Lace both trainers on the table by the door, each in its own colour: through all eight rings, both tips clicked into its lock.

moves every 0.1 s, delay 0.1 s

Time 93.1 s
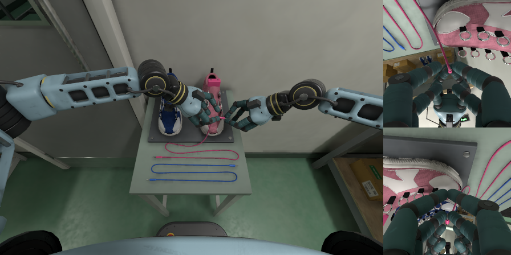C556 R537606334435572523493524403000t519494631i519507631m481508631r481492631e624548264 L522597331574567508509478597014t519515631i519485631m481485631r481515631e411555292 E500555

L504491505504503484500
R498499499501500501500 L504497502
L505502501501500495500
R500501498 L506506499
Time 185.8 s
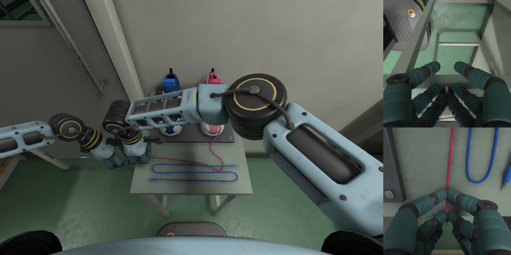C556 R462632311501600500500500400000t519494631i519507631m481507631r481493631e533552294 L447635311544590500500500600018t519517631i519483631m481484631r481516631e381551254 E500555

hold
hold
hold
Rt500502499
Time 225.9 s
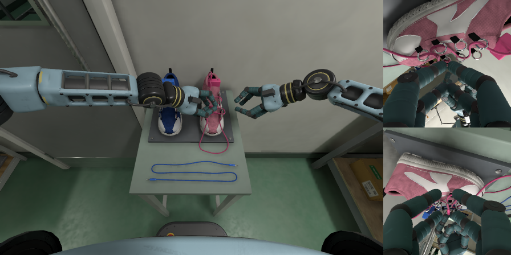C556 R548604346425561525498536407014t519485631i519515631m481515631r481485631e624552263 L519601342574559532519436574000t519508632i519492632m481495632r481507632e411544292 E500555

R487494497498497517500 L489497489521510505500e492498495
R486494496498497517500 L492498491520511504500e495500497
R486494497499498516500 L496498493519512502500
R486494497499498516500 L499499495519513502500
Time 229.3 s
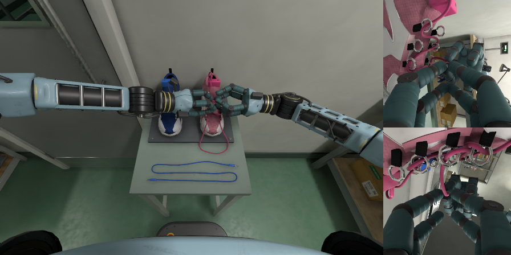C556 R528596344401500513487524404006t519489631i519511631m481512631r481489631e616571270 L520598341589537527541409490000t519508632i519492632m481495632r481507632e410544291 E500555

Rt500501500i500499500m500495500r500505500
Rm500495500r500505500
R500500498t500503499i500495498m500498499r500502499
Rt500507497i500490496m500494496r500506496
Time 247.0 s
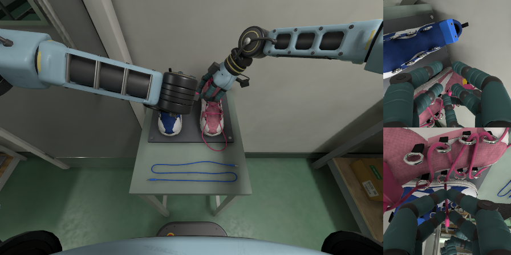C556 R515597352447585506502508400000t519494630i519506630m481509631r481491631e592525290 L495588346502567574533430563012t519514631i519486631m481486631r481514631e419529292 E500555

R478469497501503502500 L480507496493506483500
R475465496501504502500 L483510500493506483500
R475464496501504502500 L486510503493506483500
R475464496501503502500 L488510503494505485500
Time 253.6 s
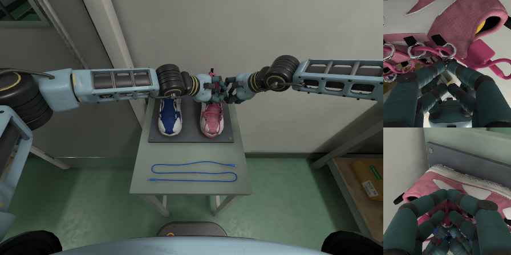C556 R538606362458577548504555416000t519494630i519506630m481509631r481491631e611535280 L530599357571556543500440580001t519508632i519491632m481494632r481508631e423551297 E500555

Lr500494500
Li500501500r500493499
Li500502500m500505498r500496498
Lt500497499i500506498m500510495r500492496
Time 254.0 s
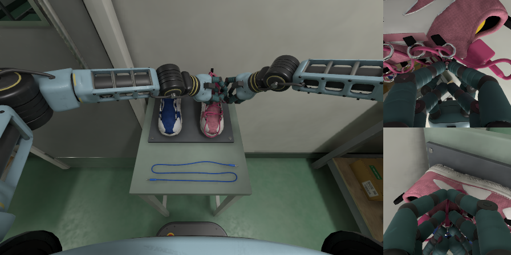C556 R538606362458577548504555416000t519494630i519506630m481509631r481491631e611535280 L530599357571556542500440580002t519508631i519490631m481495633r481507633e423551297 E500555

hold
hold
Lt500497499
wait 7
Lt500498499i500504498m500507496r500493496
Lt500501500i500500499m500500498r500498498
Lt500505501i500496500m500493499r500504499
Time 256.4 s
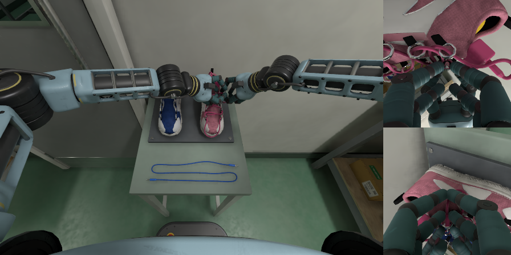C556 R538606362458577548504555416000t519494630i519506630m481509631r481491631e611535280 L530599357571556543499440580005t519510631i519489631m481490631r481509631e423552297 E500555

Lt500496500i500504500m500505500r500495500
Lt500496500i500504500m500505500r500495500
Lt500501500i500499500m500506500r500494500
Lt500501500m500507499r500494499
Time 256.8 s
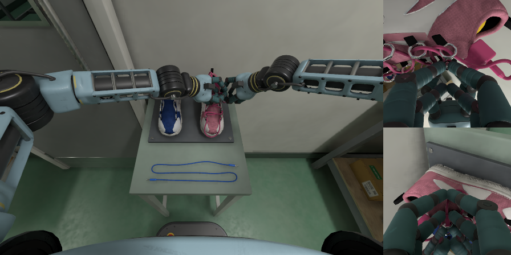C556 R538606362458577548504555416000t519494630i519506630m481509631r481491631e611535280 L530599357571556543499440580002t519509631i519490631m481493633r481506633e423552297 E500555

Lt500496499i500505498m500506497r500494497
Li500507498m500507496r500493496
hold
hold
Lt500496498i500506498
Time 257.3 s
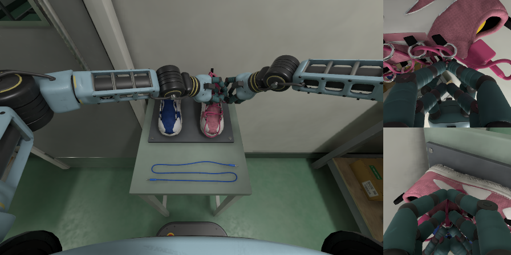C556 R538606362458577548504555416000t519494630i519506630m481509631r481491631e611535280 L530599357571556543499440580000t519507631i519492631m481494632r481506632e423552297 E500555

hold
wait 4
Rt500504498i500493497m500490496r500510496
Rt500499500i500499499m500496498r500504498
Rt500493500i500506500m500503499r500497499
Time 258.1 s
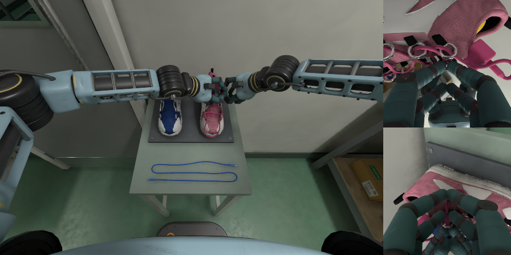C556 R538606362458577548504555416000t519494630i519506630m481509631r481490631e611535280 L530599357571556543499440580000t519507631i519492631m481494632r481506632e423552297 E500555

Rt500491501i500509501m500506500r500495500
Rm500506500r500495500
Rm500506500r500496500
Rt500499500m500506501r500498500
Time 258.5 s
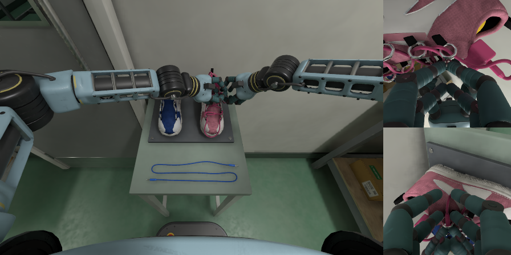C556 R538606362458577548504555416013t519485631i519514631m481512630r481485631e611535280 L530599357571556543499440580000t519507631i519491631m481494632r481506632e423552297 E500555

Rm500506501
Rm500506501
hold
R500500496m500506502
R503498495m500506502
R508496494500499500500m500506502 L498501495
R512494493501499501500 L496500494e503497501
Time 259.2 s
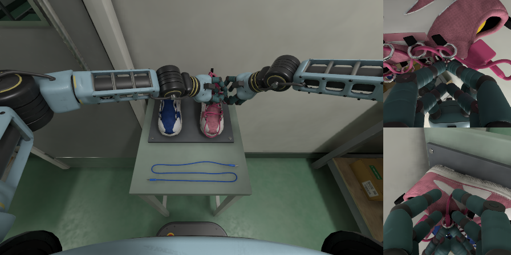C556 R539605362458577548504555416013t519485631i519515631m481516631r481485631e612535279 L530599357571556543499440580000t519507631i519491631m481494632r481506632e423552297 E500555

R516492492503497504500m500501501 L492498493e499494500
R517489491507493507500m500497500 L490497493
R515487491510490510500m500496499 L486495492498499500500
R512486491512489512500 L483492491495498499500
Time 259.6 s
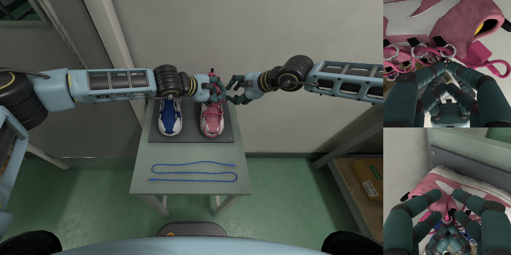C556 R545601360451572550505559419013t519485631i519515631m481518632r481485631e619539271 L527598356571556543499440580000t519507631i519491631m481494632r481506632e420549296 E500555

R507488490513489513500 L479490490491495499500
R501490489513489513500 L477487490487493498500
R495492489513488513500 L475485490484491497500
R490494488513488513500 L475484490482491496500
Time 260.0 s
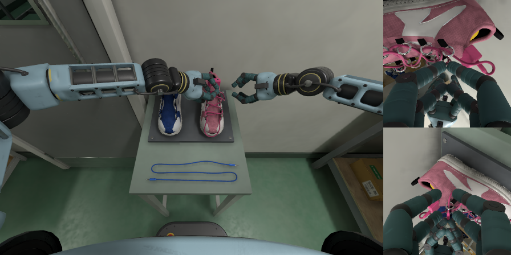C556 R546597357434555551505571430013t519485631i519515631m481516631r481485631e624548264 L520593354569559541492449586000t519507631i519491631m481494632r481506632e414546293 E500555

R487494488513488513500 L479486491481493495500
R485494488513488513500 L486488494481497494500e496503498
R484495488513488513500 L495490497481501492500
R484495488514488514500 L502492500482504490500
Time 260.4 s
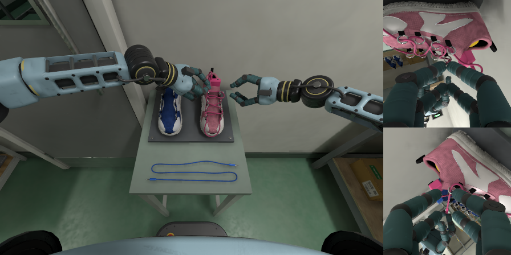C556 R542594354420537548503581442013t519485631i519515631m481516631r481485631e625557261 L513589352570563533483470594000t519507631i519491631m481494632r481506632e410545291 E500555

R484495488514488514500 L507495501483506488500
R485494488513488514500 L510495502484507487500
R484494488513488514500 L511496501484507487500
R484495488513488514500 L511496501484508487500
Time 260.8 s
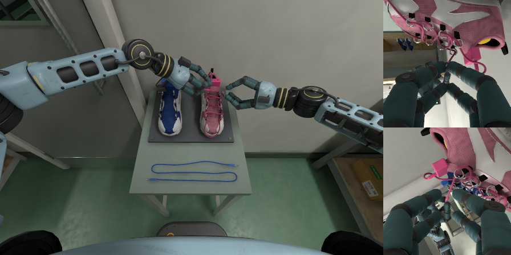C556 R537592350410516540496589455013t519485631i519515631m481516631r481485631e623567260 L516587353580558514488493599000t519507631i519491631m481494632r481506632e413553293 E500555

R485495489513489513500 L510496501486507488500
R487496490511491511500 L509496501488506489500
R490497493508493508500 L506497500491504492500
R491498496
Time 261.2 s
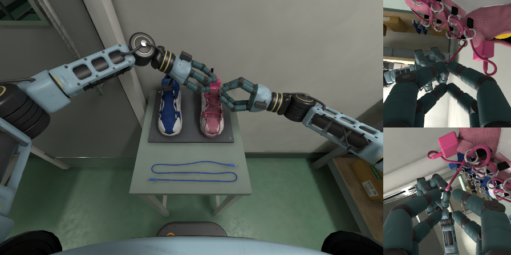C556 R532590347404498529488594467013t519485631i519515631m481516631r481485631e619574262 L520585354588547498496511599000t519507631i519491631m481494632r481506632e420559295 E500555

R491499500
R491500501
R492501502
R493501502
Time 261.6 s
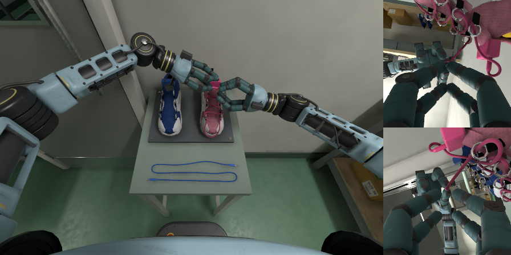C556 R529589347404494526486594469013t519485631i519515631m481516631r481485631e618576264 L521585354589545496498514599000t519507631i519491631m481494632r481506632e420560295 E500555

hold
hold
R499500498
hold
hold
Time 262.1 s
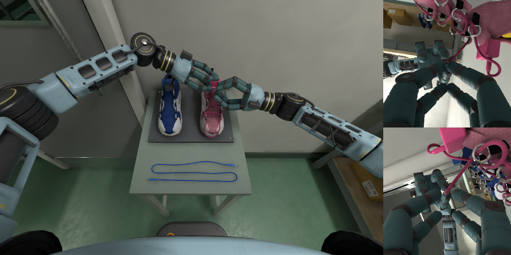C556 R527590348404494526486594469013t519485631i519515631m481516631r481485631e617576265 L521585354589545496498514599000t519507631i519491631m481494632r481506632e420560295 E500555

hold
hold
R500499498
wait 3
R499501499t500505500i500495500m500495500r500505500
hold
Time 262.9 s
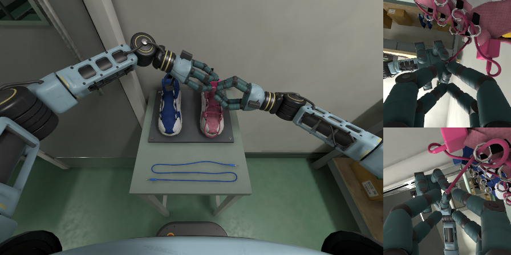C556 R528589348404494526486594469012t519486631i519514631m481515631r481485631e617576265 L521585354589545496498514599000t519507631i519491631m481494632r481506632e420560295 E500555

R499501499t500505500i500494500m500495500r500505500
Rt500505500i500494500m500495500r500505500
Rt500505500i500494500m500495500r500505500
Rt500501500i500499500m500495500r500505500
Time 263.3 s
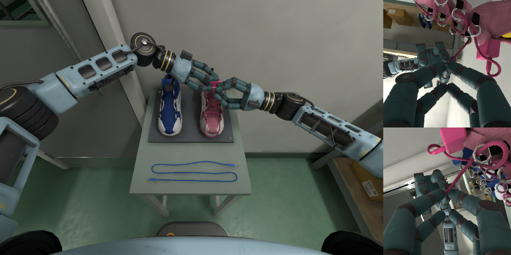C556 R527590348404495526486594469002t519491632i519510632m481509631r481491631e617576265 L521585354589545496498514599000t519507631i519491631m481494632r481506632e420560295 E500555

Rt500500499m500495500r500505500
Rm500495500r500505500
Ri500499499m500494500r500506500
Rt500502499i500495498m500496498r500504498 Lt500497499i500505498m500505498r500495498
Rt500506498i500490496m500491495r500509495 Lt500499499i500502499m500502499r500498499
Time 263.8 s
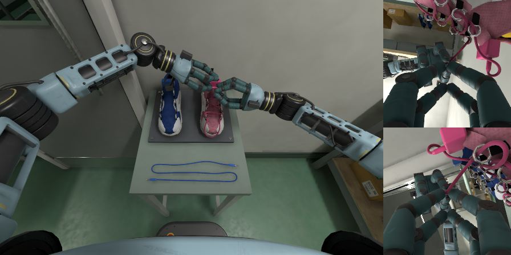C556 R527590348404495526486594469003t519490631i519510632m481506633r481494633e617576265 L521585354589545496498514599000t519507631i519491631m481494632r481506632e420560295 E500555

Rt500508497i500487495m500488493r500512493 Lt500501500i500499500m500499500r500501500
Lt500503500i500497500m500497500r500503500
Lt500505500i500495500m500495500r500505500
Lt500507500i500493500m500493500r500507500
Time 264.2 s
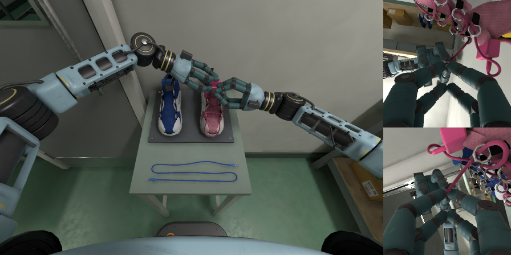C556 R527590348404495526486594469001t519491631i519508632m481506631r481494632e617576265 L521585354589545496498514599003t519509631i519490632m481492632r481508632e420560295 E500555

Lt500504500i500497499m500494499r500506499
hold
Li500501500m500499499r500501499
hold
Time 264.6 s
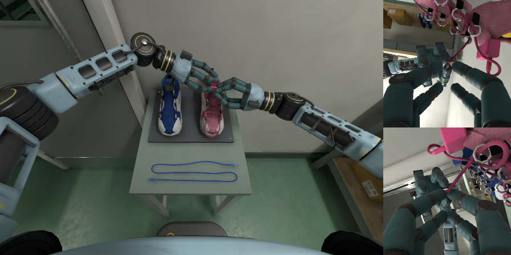C556 R527590348404494526486594469001t519491631i519508632m481506631r481494632e617576265 L521585354589545496498514599012t519514631i519486631m481486631r481514631e420560295 E500555

hold
L496500497
R500500498501500499500 L493500497
R499500498503498496500 L488499497501500500500
R498499499505496492500 L485497498503500501500
R496498500508493488500 L484496498509500502500
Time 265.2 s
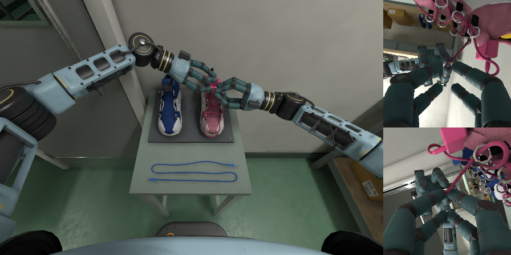C556 R527590348403497525489595471001t519491631i519508632m481506631r481494632e617575266 L518584354589545496498513599012t519514631i519486631m481486631r481514631e418559294 E500555

R495498500510491485500 L486495498515500503500
R495497500511490483500 L489494498519500503500
R496497499512490482500 L491494498521499504500
R496497499512490482500 L493494498521499504500
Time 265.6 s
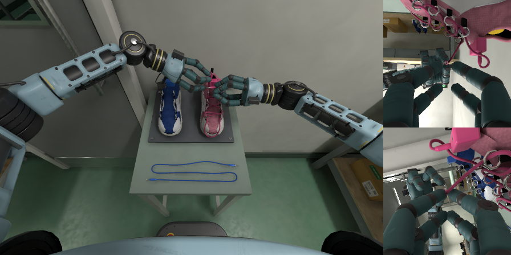C556 R526589349402511515509598482001t519491631i519508632m481506631r481494631e616570271 L514583354588548505497496600012t519514631i519486631m481486631r481514631e412558292 E500555

R496497500512490482500e487482524 L495494498521499504500
R495497500512490482500 L495494498521500504500
R495496500512490482500 L495495498521500504500
R495497500512490482500 L495496498521500504500
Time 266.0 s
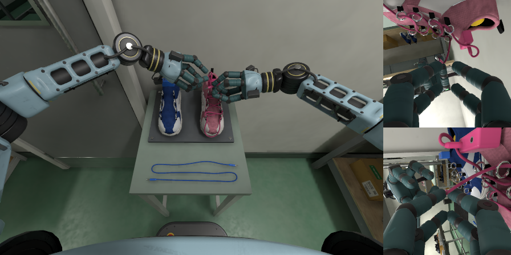C556 R524588349405531506531595499001t519491631i519508632m481506631r481494631e614563276 L512580354585549518497470595012t519514631i519486631m481486631r481514631e408555289 E500555

R495497500512490482500 L495495498522499504500
R496497500512490482500 L495495498522499504500
R497496500512490482500 L495495498521499504500
R498496502512490482500 L496496497518500504500
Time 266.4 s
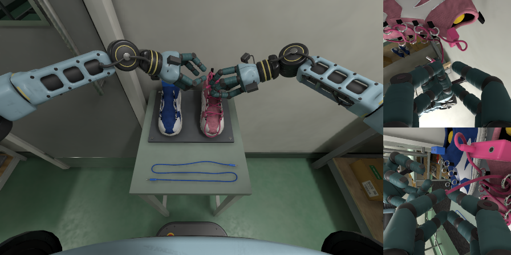C556 R523588350413550501549585517001t519491631i519508632m481506631r481494631e611557281 L510579355583547531499446584012t519514631i519486631m481486631r481514631e404553286 E500555

R500496504512490482500 L498497497514500503500
R504496506511490483500 L499498497509500502500
R507496508511490483500
R509496509512490482500
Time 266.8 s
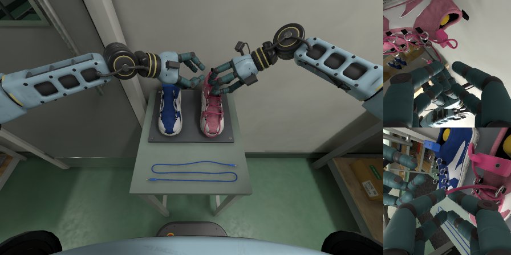C556 R524587352426567499563570535001t519491631i519508632m481506631r481494631e607551285 L509578355581544539501433575012t519514631i519486631m481486631r481514631e402552285 E500555

R509496509512490482500
R510496509512490482500
R510495510512490482500
R510496510512490482500
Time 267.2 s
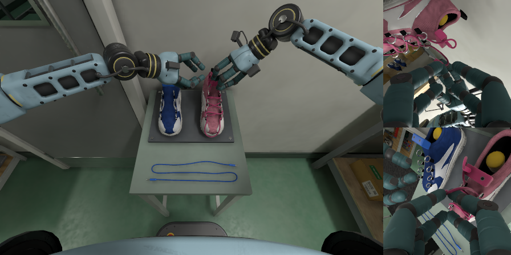C556 R528585356442581501570549552001t519491631i519508632m481506631r481494631e602546289 L509577355581544539501433574012t519514631i519486631m481486631r481514631e402552285 E500555

R510496510512490482500
R509496510512490483500
R508497510512490483500
R505499510512490484500
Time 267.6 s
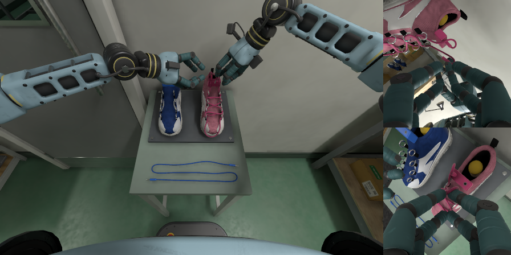C556 R532584360460591508571526566001t519491631i519508632m481506631r481494631e598541291 L509577355581544539501433574012t519514631i519486631m481486631r481514631e402552285 E500555

R502502510512491485500
R500503509510493489500
R498503506508495492500
R499503503
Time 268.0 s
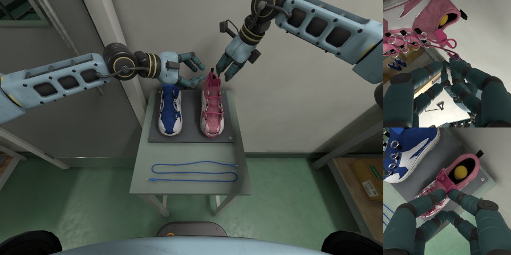C556 R533585365474595516566505575001t519491631i519508632m481506631r481494631e595538292 L509577355581544539501433574012t519514631i519486631m481486631r481514631e402552285 E500555

R499502500502498498500
R500501498
hold
hold
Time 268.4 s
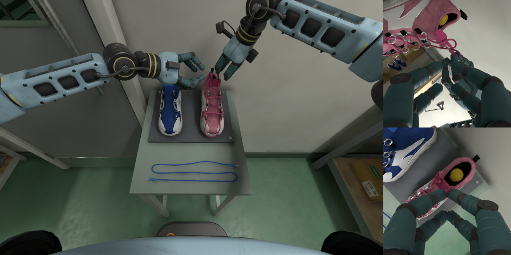C556 R533585366476595518564501577001t519491631i519508632m481506631r481494631e594538293 L509577355581544539501433574012t519514631i519486631m481486631r481514631e402552285 E500555

hold
hold
L501501497
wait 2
R501502497504501501500t500508497i500487494m500488494r500513494e496503503
R502504497506500503500m500487494 L501500497
R502505497506500503500
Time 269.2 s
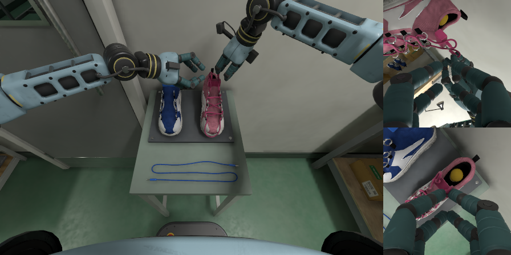C556 R533586365476595520564500577001t519491631i519508632m481506631r481494631e595538292 L509578355581544539501433574012t519514631i519486631m481486631r481514631e402552285 E500555

R502505497
R500505497
R500504498
R500503498
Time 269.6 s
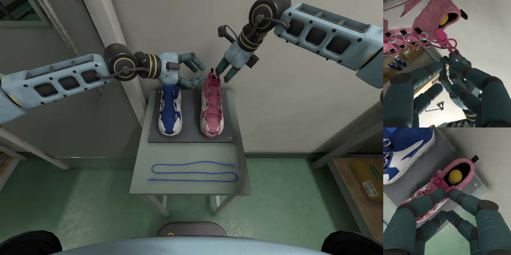C556 R533587365473593524564499577001t519492631i519508632m481506631r481494632e598539291 L509578355581544539501433574012t519514631i519486631m481486631r481514631e402552285 E500555

R500502498
hold
hold
hold
R500502498t500509496i500484493m500485493r500515493
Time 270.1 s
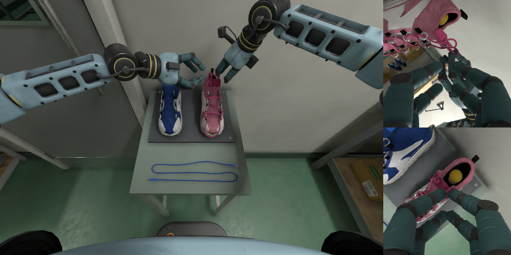C556 R533588366473593524564499577001t519492631i519508632m481506631r481494632e598540291 L509578355581544539501433574012t519514631i519486631m481486631r481514631e402552285 E500555

R500504498t500512494i500481490m500482490r500518490
R500505498i500480490m500481490r500519490
R500506498
R500506498
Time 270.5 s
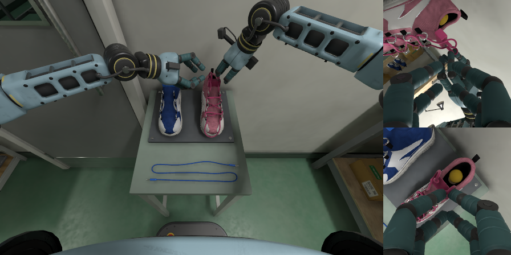C556 R533589366473593524564498577000t519492631i519508632m481505631r481495631e598540291 L509578355581544539501433574012t519514631i519486631m481486631r481514631e402552285 E500555

R500506498
hold
hold
R500504498
hold
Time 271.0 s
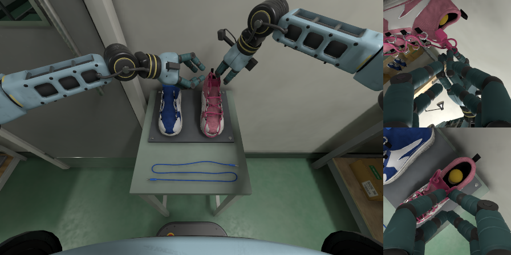C556 R533590366473593524564498577000t519492631i519508632m481505631r481495631e598541291 L509578355581544539501433574012t519514631i519486631m481486631r481514631e402552286 E500555

hold
R500505497
R500506497
R500507498
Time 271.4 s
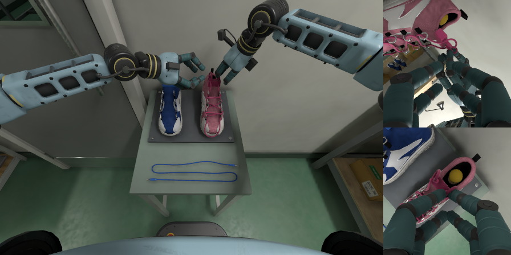C556 R533590366473593525564498577000t519492631i519508632m481505631r481495631e598541291 L509578355581544539501433574012t519514631i519486631m481486631r481514631e402552286 E500555

R500508498
R500508498
R500508498
R500508498
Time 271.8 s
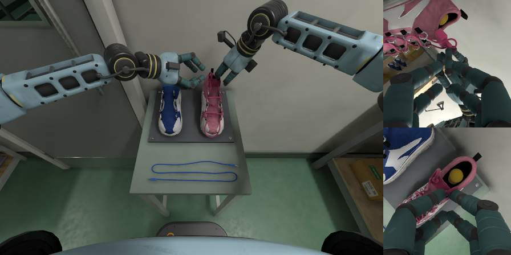C556 R533591366473593525564498577000t519492631i519508631m481505631r481495631e598541291 L509578355581544539501433574012t519514631i519486631m481486631r481514631e402552286 E500555

R500509498
hold
hold
R500503498
R500499498
